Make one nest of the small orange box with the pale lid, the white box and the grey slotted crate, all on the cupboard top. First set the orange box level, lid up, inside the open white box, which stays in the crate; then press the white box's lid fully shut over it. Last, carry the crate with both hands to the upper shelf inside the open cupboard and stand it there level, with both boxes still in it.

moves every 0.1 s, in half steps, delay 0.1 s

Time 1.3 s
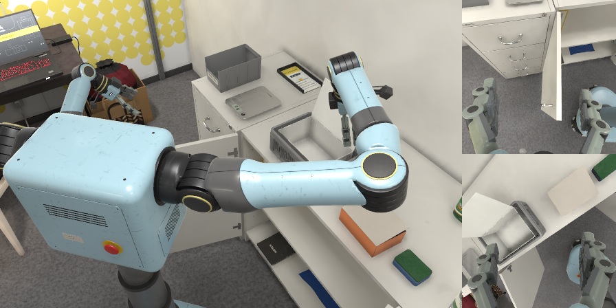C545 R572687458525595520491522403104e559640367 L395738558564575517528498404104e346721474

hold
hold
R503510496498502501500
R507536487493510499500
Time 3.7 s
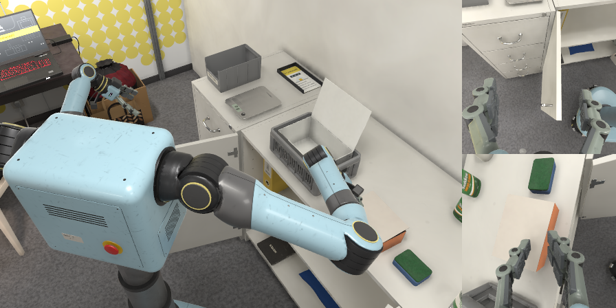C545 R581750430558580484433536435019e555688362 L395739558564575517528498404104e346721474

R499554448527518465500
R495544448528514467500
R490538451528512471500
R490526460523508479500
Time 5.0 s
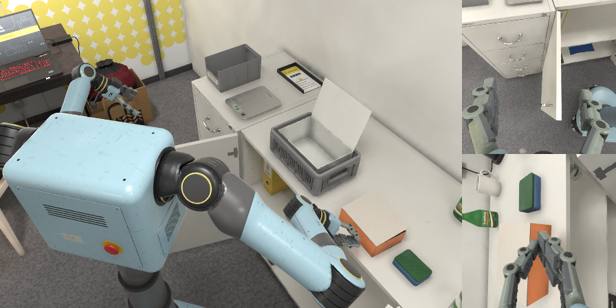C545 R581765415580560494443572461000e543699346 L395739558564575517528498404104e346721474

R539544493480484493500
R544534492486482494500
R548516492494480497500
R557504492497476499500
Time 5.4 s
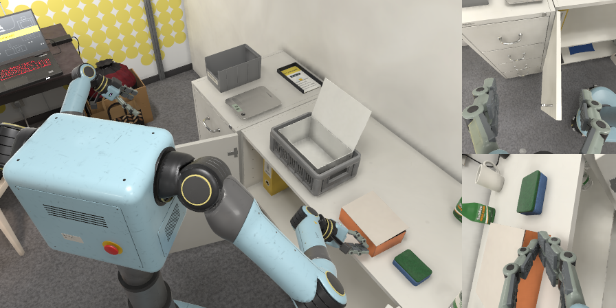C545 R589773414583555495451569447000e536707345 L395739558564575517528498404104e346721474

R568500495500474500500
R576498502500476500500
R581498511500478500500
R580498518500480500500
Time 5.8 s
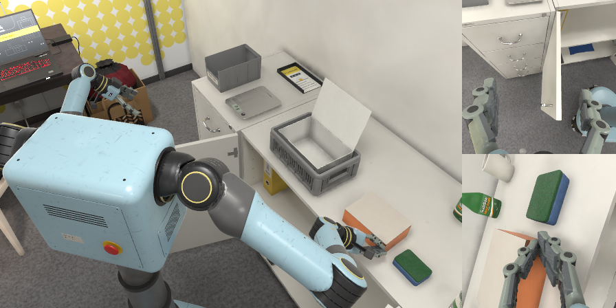C545 R603774413583554509461569439000e545694346 L395738558564575517528498404104e346721474

R579498524500482500500
R575498530498484501500
R573498535498484501500
R570500542501486502500
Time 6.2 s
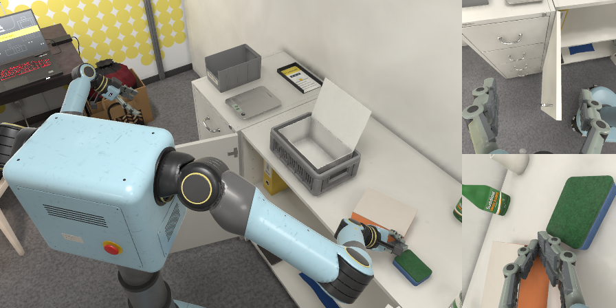C545 R619774419582555519470569434000e548693350 L395739558564575517528498404104e346721474

R568500546503488501500
R562500553500490500500
R559500559499490498500
R553500565500490500500
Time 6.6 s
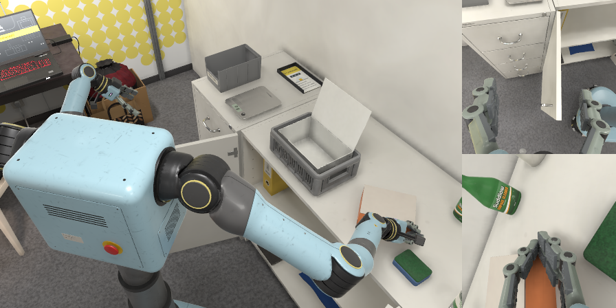C545 R634774428579555527475569432000e546702358 L395738558564575517528498404104e346721474

R546500568500492500500
R539500572500492500500
R530500573500494500500
R521498564500494500500
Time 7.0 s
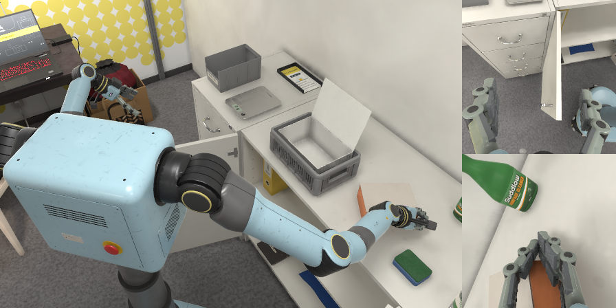C545 R644774442577555531480568430000e544711375 L395739558564575517528498404104e346721474

R510494552499496498500
R493476524495496496500
R471456502488492495500
R447446490478486493500
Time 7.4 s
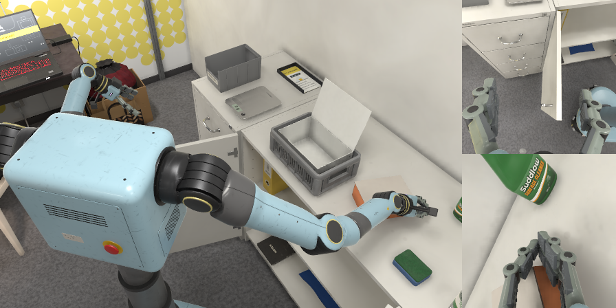C545 R646772452577555533483568429000e544713386 L395739558564575517528498404104e346721474

R425448495469482489500
R404460506462476484500
R391470513457472484500
R385484518456474485500
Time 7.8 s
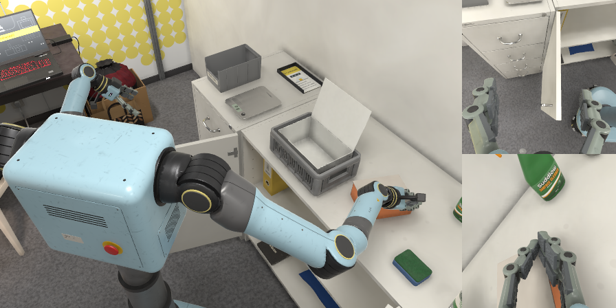C545 R632762450577555532497553415000e546707368 L395738558564575517528498404104e346721474

R385492523458476486500
R386502529463478486500
R387504531464478488500
R389508530467480488500
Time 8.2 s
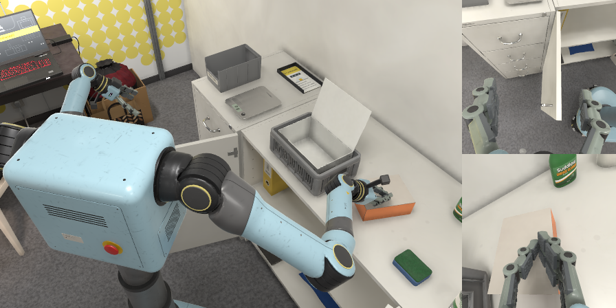C545 R609759454578555530518526405000e543710363 L395739558564575517528498404104e346721474

R395506529469482489500
R419506523477486492500
R445502516484490495500
R472502508
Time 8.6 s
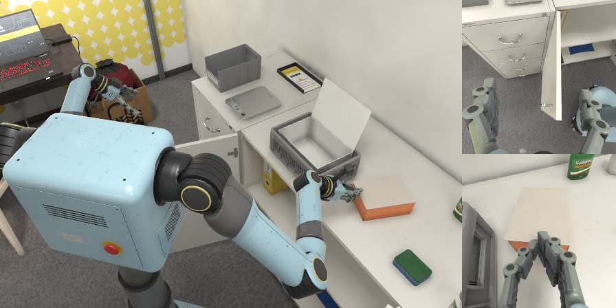C545 R588760459579554528531504405000e531723365 L395739558564575517528498404104e346721474

R490500503497498499500
hold
hold
R503516494499504503500
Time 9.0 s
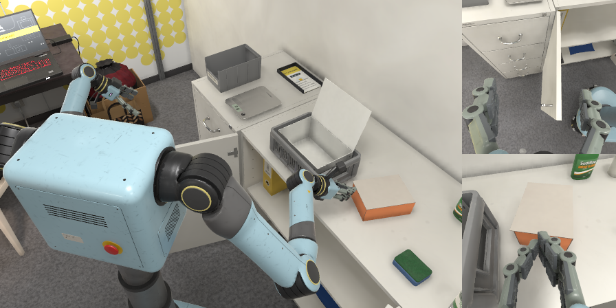C545 R585761460579554528533500406000e528726366 L395739558564575517528498404104e346721474

R506534486499508503500
R511552478498512505500
R515560474498512505500
R520554473498510505500
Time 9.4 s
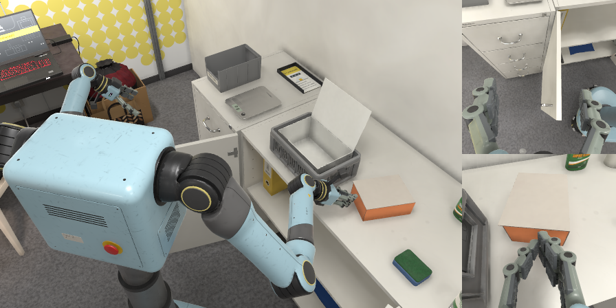C545 R587769457579557522527500404000e526728367 L395739558564575517528498404104e346721474

R524542473500506504500
R530524475
R535510477500496500500
R544500476500492500500
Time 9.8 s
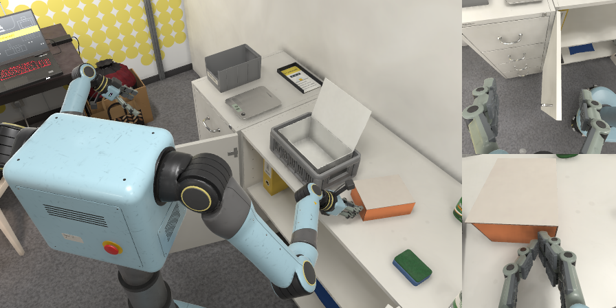C545 R593776452579559520524500403000e526727366 L395739558564575517528498404104e346721474

R551500473500492500500
R556500472500492500500
R555498475500490500500
R549496481498490501500
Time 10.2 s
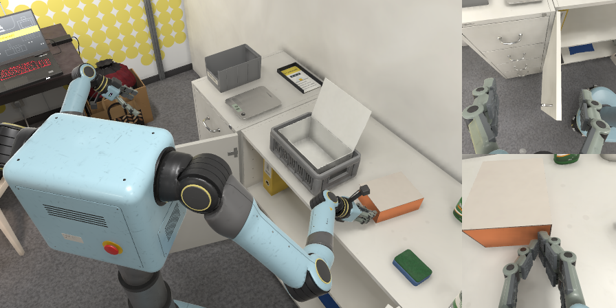C545 R603777447577559524530500405000e533720362 L395739558564575517528498404104e346721474

R534496487497492499500
R497490499494490497500
R464484513490488494500
R446474536484482491500
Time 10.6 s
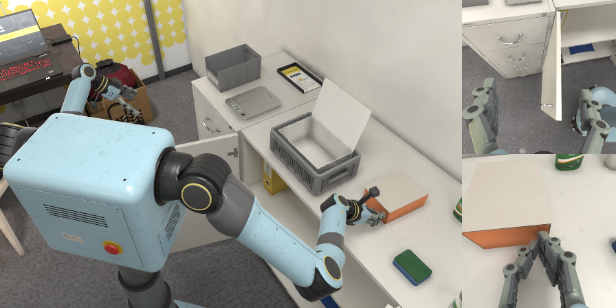C545 R607775446576558528537497407000e538715360 L395739558564575517528498404104e346721474

R446472556479478486500
R451472574476476485500
R456474578477476487500
R466478564483482489500
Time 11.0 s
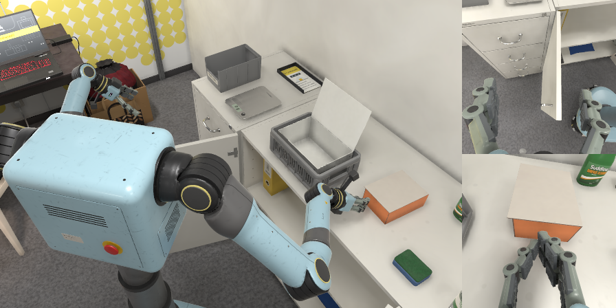C545 R596770458577556531549480415000e533721363 L395739558564575517528498404104e346721474

R477486542489488492500
R490492519
R497496506499496498500
R500500500500498500500
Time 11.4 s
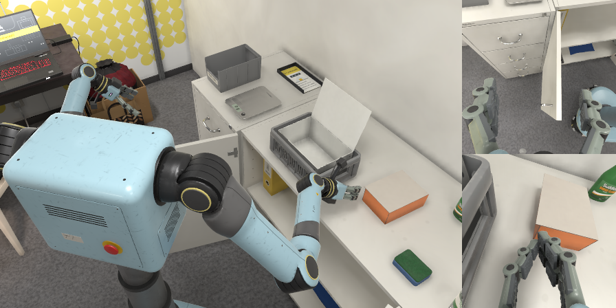C545 R592767465577554533554471421000e528727370 L395739558564575517528498404104e346721474

hold
hold
R505512509500504500500
R509528518500506500500
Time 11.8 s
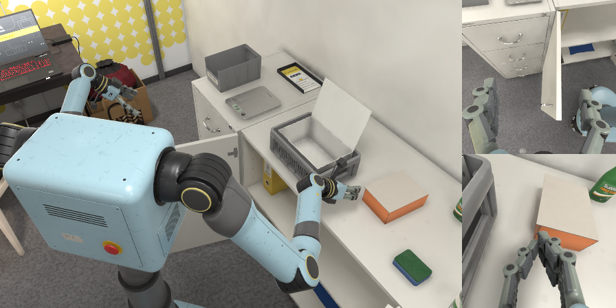C545 R592768465577555534555471421000e528727370 L395739558564575517528498404104e346721474

R514540526500508500500
R520542528500508500500
R527538524
R529530516
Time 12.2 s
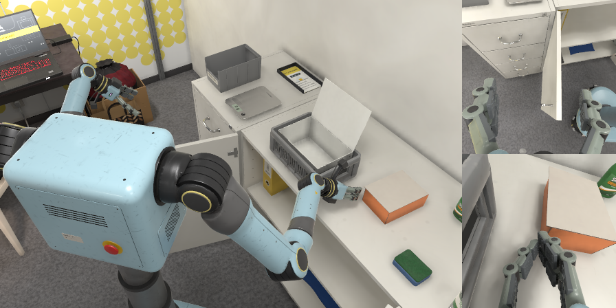C545 R596775471578555529550471419000e523731379 L395739558564575517528498404104e346721474

R526516502
R516506491
R509496486
R505488488
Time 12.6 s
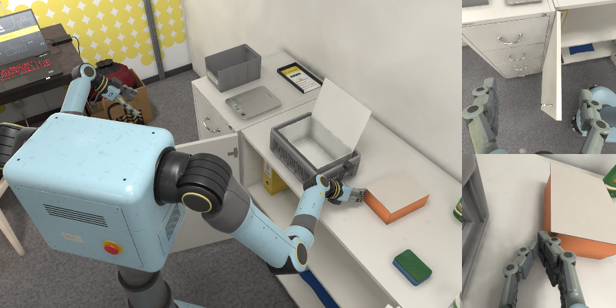C545 R600779471579555529550471419000e523731384 L395739558564575517528498404104e346721474

R503476494
R503470496
R501468497
R503468496
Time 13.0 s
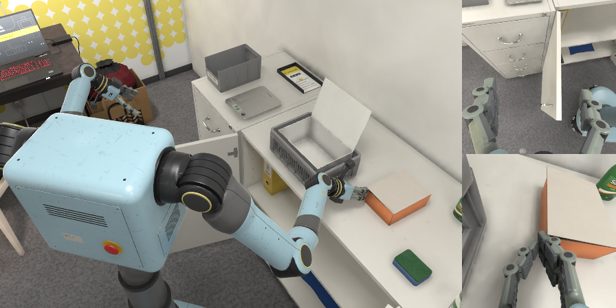C545 R601774470579554529550471419000e526730381 L395739558564575517528498404104e346721474

R506466494
R510466490
R513466486
R520464482
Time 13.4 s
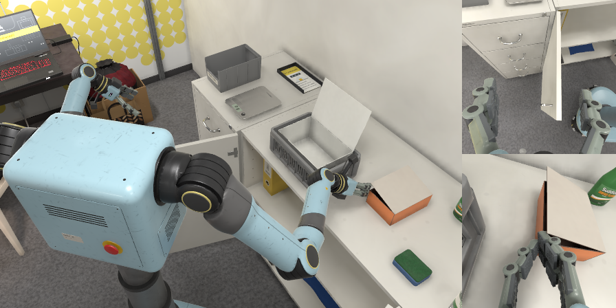C545 R602767469578555529551471419000e529727378 L395739558564575517528498404104e346721474

R524456481
R524454481
R516460487500504500500
R511470499503508501500
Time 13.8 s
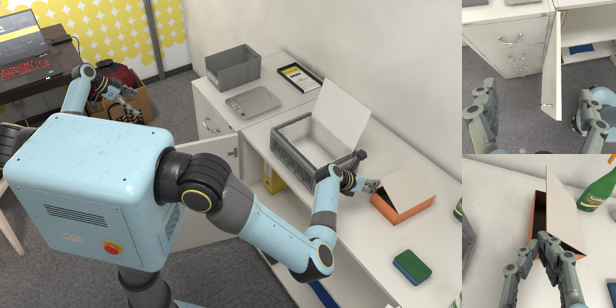C545 R607759465578555529550471419000e536720373 L395739558564575517528498404104e346721474

R502482521505516502500
R499490541508524502500
R502494546510536506500
R513492536513546507500
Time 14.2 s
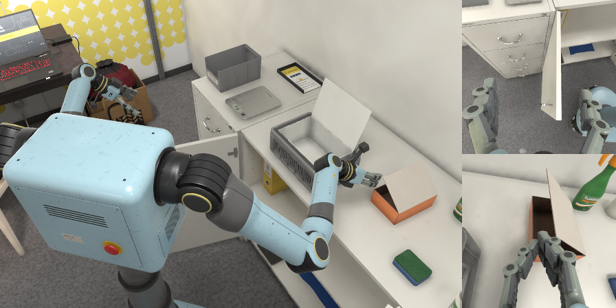C545 R608756470581555521540476411000e535722380 L395739558564575517528498404104e346721474

R523490526515554508500
R531490520518560508500
R534488516518562508500
R531488515518562508500
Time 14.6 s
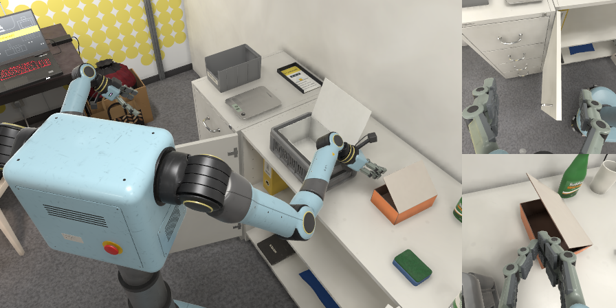C545 R613754475580560496504488401000e530724404 L395738558564575517528498404104e346721474

R526488515517558507500
R522490515514550506500
R516492512512536505500
R508494507506522503500
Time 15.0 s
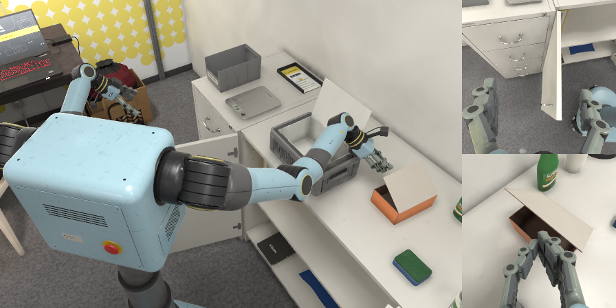C545 R619752479571565474467498406000e531711428 L395739558564575517528498404104e346721474

R504496503504510503500
hold
hold
R502500499507504496500
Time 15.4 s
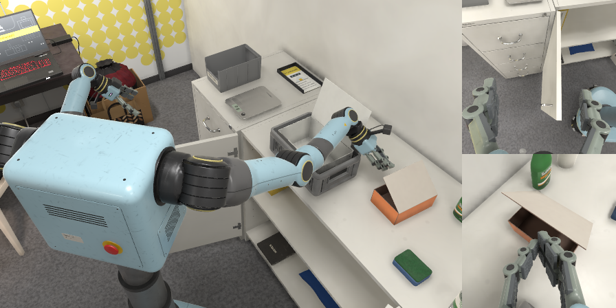C545 R620751479568567470460500408000e531703435 L395739558564575517528498404104e346721474

R504502498514510492500
R506504499526516486500
R510506502535520481500
R513508502545526478500
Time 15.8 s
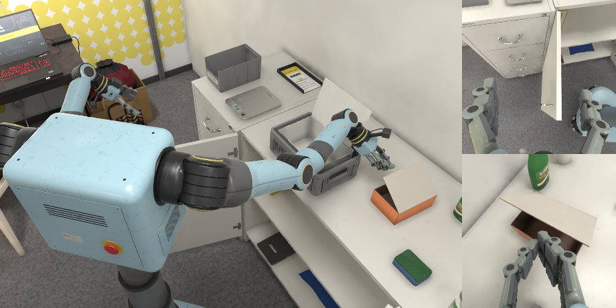C545 R621752479570566474453515413000e531705433 L395739558564575517528498404104e346721474

R513508502551530477500
R513506502552530474500
R512508501549528476500
R511506499540522481500
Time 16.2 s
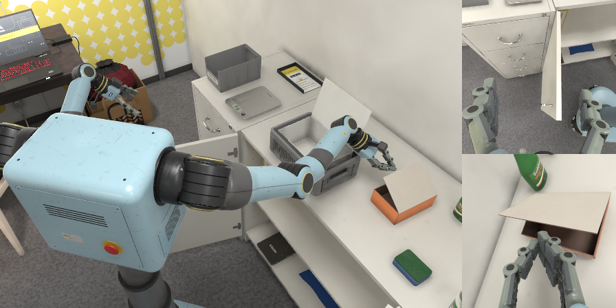C545 R623754480576562481443551436000e531709428 L395739558564575517528498404104e346721474

R510504497529516487500
R512500484516510491500
R516494471507504496500
R519480460504502498500
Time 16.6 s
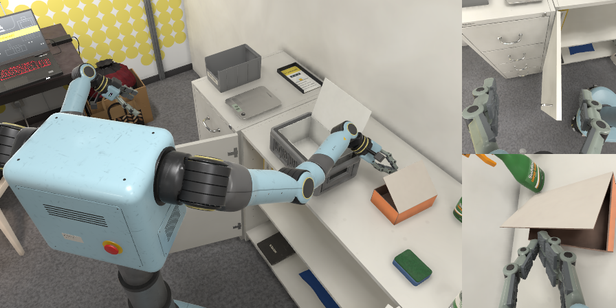C545 R626754478579559484442566452000e532711426 L395739558564575517528498404104e346721474

R521466455
R524454451
R524452448
R528458446
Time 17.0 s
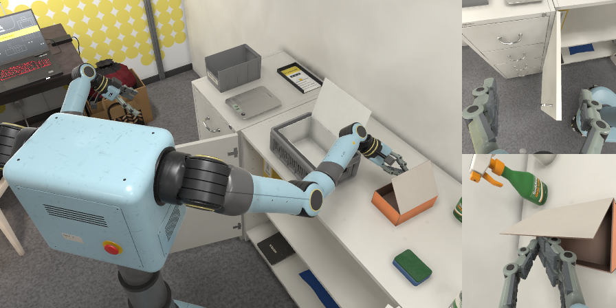C545 R630747469579559485442567453000e536713416 L395739558564575517528498404104e346721474

R525468450498500501530
R511486469497502506500
R490502490495506516500
R473516501495508528500
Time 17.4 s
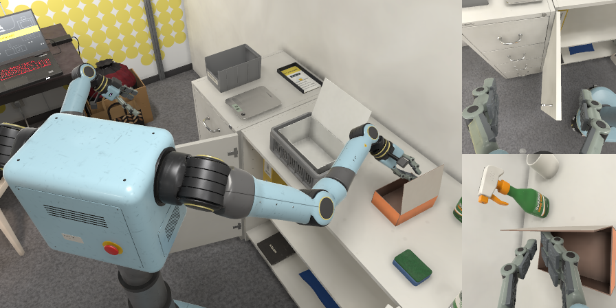C545 R634743461578561483439564453014e541711407 L395738558564575517528498404104e346721474

R466524496491510539500
R458532486489510551500
R454536482489510560500
R451536485493506558500
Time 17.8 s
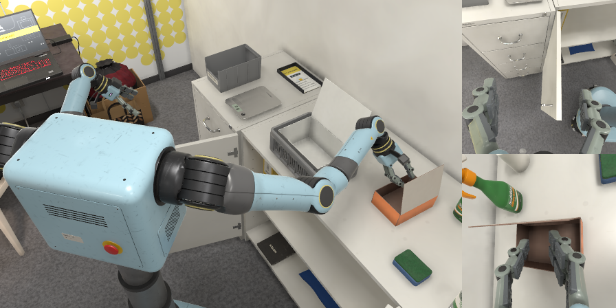C545 R626748460555580474421539454030e542707414 L395739558564575517528498404104e346721474

R450532491496504552500
R455528492497502538500
R463522495498500526500
R480514497
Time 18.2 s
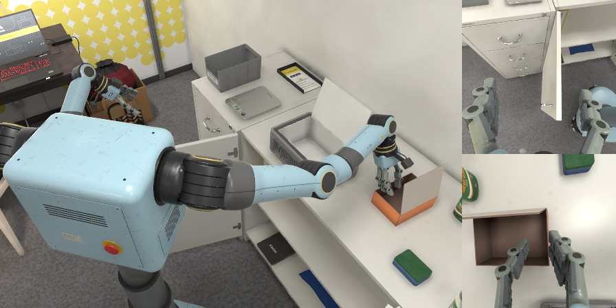C545 R617755458526592470412510455030e544699420 L395739558564575517528498404104e346721474

R493504499
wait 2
R499500498 L499500498
R499510498e500510500 L500510500e500510500
R499526498e500526500 L500526500e500526500
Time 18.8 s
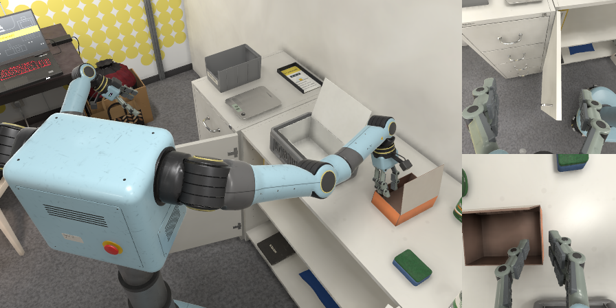C545 R615756457523592470411507454030e544699421 L395739558564575517528498404104e346721474

R500544500e501538502 L500544500e500542500
R500552500e499544503 L499554498e499548498
R500548500e501544502 L499548498e499546498
R500542500e502544499 L499542498e500544500
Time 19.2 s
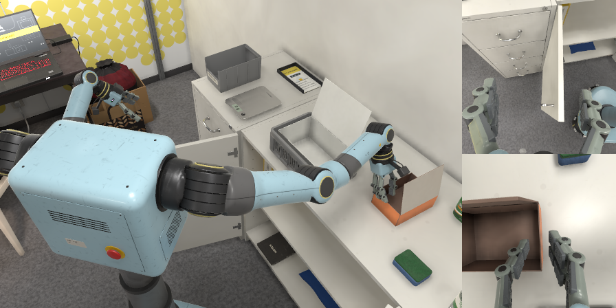C545 R615764457523592469411507454030e544706421 L395747558564575517528498404104e346728474

R500538500e502544499 L500536500e499542503
R500528500e504544495 L500530500e498540505
R502512499e504530495 Le498526505
R501502497
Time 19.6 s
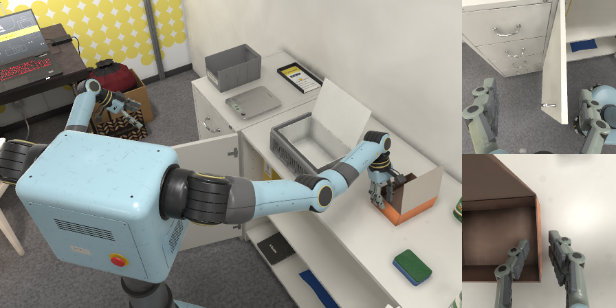C545 R615772458523592470411507454030e544715421 L395755558564575517528498404104e345737474

hold
hold
hold
R500500500500500500470
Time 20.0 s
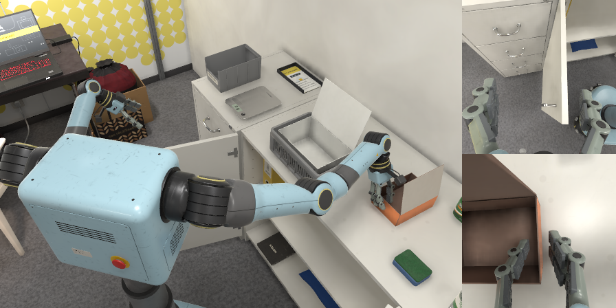C545 R616773457523592470411507454030e544717420 L395755558564575517528498404104e345738474

hold
hold
hold
hold
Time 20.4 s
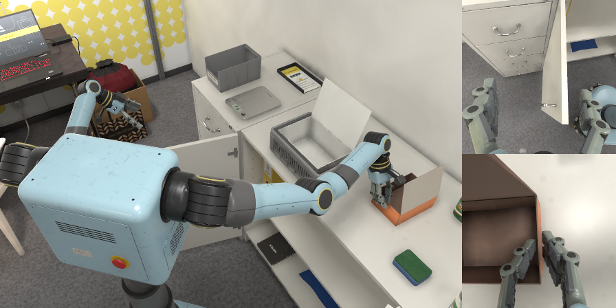C545 R616773457523592470411507454004e544717420 L395755558564575517528498404104e345738474

hold
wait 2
R499496498 L500496500
R499488498e500488500 L500488500e500488500
R500474500e499472503 L499474498e500474500
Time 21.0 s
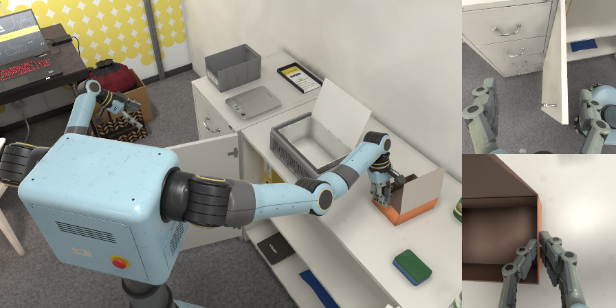C545 R616772457523592470411507454002e544717420 L395755558564575517528498404104e345738474

R500460500e499458503 L499460498e499460498
R497452499e500454500 L499452498e500454500
R499442498e501450497 L500444500e501450502
R500444500e500450500 L500444500e501450502
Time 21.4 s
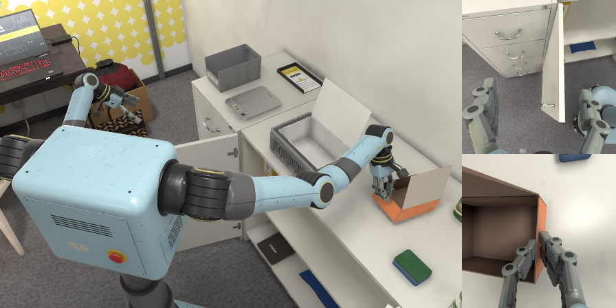C545 R615764457523592470411507454002e544710420 L395746558564575517528498404104e345731474

R500450500e501452502 L500450500e500454500
R499456498e499454503 L499456498e500456500
R500456500e500454500 L499458498e499456498
R500454500e500454500 L499456498e500454500
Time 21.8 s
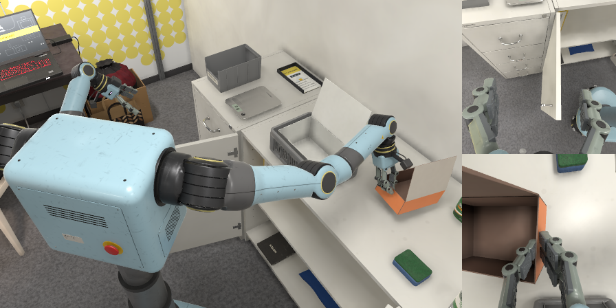C545 R616754457523592470411507454002e544700420 L395736558564575517528498404104e345721474

R498454501e498454501 L500456500e500456500
R499456498e500456500 L500456500e500456500
R499458498e500456500 L500456500e500456500
R499456498e500454500 L499456498e500456500
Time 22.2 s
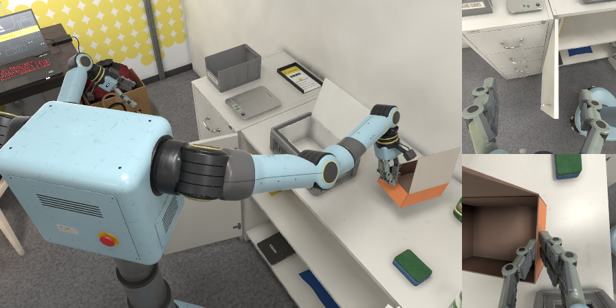C545 R616745457523592470411507454002e544690421 L395727558564575517528498404104e346712474

R500454500e500454500 L499454498e500454500
R500454500e501454502 L499454498e500456500
R500456500e500456500 L500456500e500456500
R499462498e498456501 L500462500e501458497
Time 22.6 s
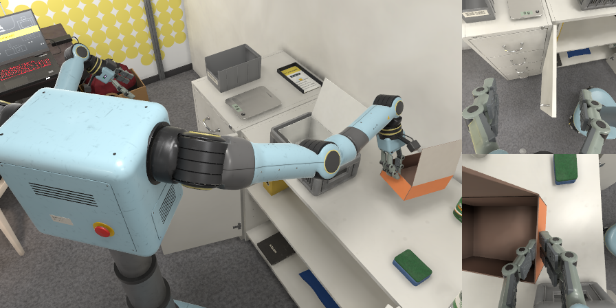C545 R616736457523592470411507454002e544681421 L395718558564575517528498404104e346703474

R499472498e497460504 L500472500e501462497
R497486499 L499486498
R498494501
hold
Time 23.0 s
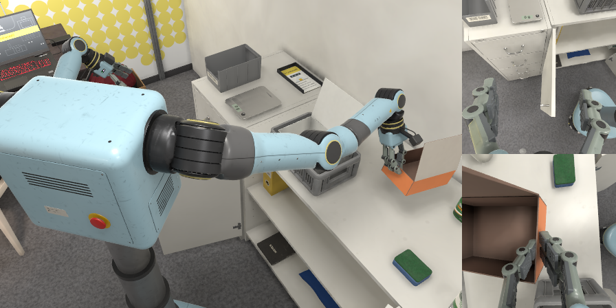C545 R615731457523592470411507454002e543673421 L395713558564575517528498404104e346695474

hold
hold
R487498493500492500500
R471498488499484498500
